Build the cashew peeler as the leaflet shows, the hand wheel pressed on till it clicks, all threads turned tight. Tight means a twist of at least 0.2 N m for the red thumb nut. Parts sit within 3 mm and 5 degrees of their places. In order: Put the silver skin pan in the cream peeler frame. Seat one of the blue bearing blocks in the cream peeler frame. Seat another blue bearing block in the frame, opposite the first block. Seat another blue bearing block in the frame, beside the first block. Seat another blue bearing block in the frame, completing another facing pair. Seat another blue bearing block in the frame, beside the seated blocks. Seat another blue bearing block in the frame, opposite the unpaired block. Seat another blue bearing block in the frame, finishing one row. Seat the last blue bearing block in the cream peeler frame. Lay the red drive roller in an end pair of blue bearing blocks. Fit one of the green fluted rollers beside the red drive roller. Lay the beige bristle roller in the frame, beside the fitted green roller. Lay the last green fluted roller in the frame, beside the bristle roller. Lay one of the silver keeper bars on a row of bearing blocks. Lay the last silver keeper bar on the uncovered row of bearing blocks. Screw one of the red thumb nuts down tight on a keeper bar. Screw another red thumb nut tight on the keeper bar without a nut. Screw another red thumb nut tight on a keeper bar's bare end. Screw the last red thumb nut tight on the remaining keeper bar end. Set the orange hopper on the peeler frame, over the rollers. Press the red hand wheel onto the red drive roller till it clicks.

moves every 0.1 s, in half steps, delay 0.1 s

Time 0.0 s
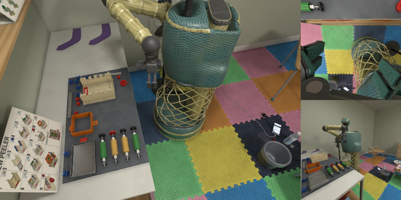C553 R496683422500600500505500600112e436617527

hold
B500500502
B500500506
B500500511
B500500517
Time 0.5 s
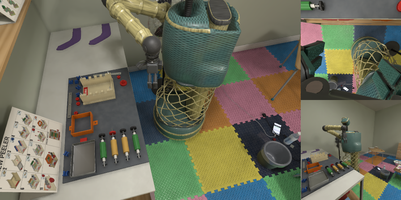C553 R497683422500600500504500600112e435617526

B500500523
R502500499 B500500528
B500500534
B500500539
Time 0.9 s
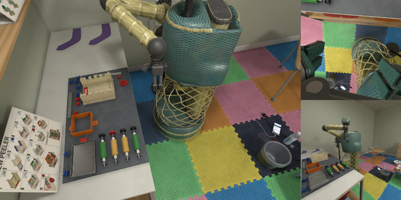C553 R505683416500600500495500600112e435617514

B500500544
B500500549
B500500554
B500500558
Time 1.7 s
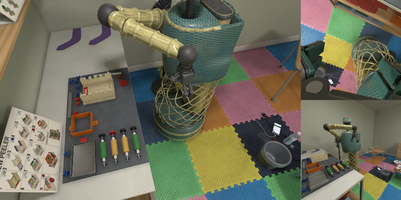C553 R538683403500600500463500593112e439617477

B500500575
B500500578
B500500580
B500500582
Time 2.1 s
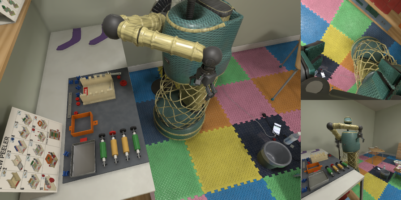C553 R564683401500600500443500582112e450617450

R501500502 B500500583
B500500584
B500500584
B500500584
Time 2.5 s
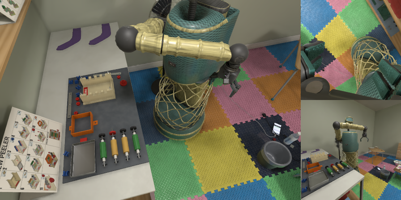C553 R592683405500600500424500565112e469617424

B500500585
B500500584
B500500583
B500500582
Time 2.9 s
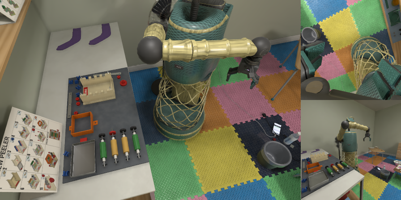C553 R621683419500600500408500540112e502617400

B500500580
B500500578
B500500575
B500500572
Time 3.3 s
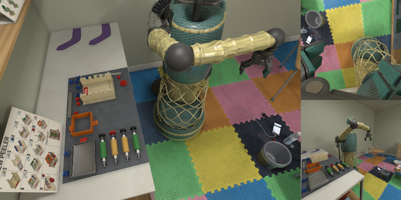C553 R639683434500600500402500520112e523617391

B500500569
B500500566
B500500563
B500500558
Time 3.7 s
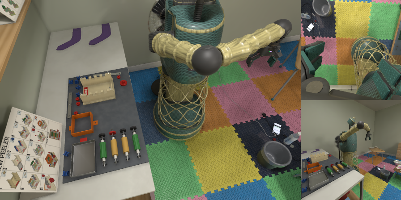C553 R654683452500600500400500499112e550617386

B500500553
R499500498 B500500549
B500500545
B500500540
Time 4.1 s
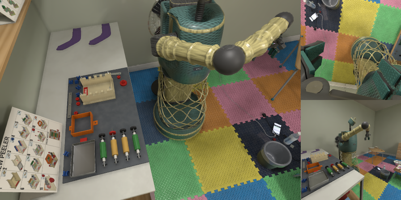C553 R662683467500600500401500483112e571617385

B500500534
B500500528
R499498498 B500500523
B500500518
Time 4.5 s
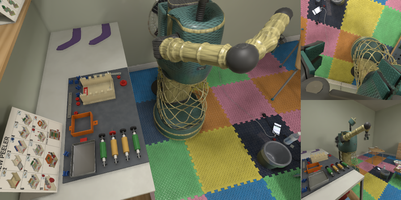C553 R666683477500600500404500473112e584617387

B500500512
B500500506
hold
hold
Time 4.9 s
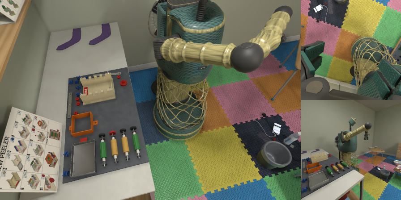C553 R667683481500600500405500470112e589617388

hold
B503500500
B510500500
B520500500
B531500500
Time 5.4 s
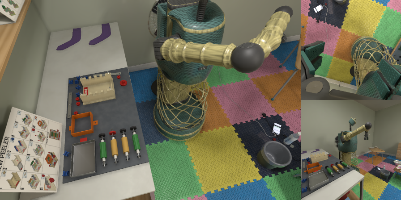C553 R667682479500600499405500470112e590617386

B540500500
B548500500
B556500500
B561500500
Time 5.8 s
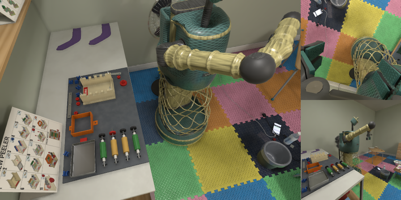C553 R672682463500600499405500470112e595617370

B564500500
B566500501
B566500501
B564500500
